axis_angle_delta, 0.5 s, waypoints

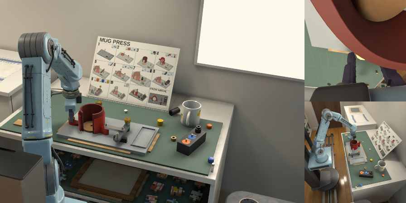R 511 110 921, 0 1 -100, -92 -38 0, 35. Base. Camera -823 -572 1762, 86 22 -46, 27 -96 5

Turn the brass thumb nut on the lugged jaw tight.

position: -0.4 0.0 0.1; rotation: -0.06 0.00 1.00 4.2; gripper: 2.5
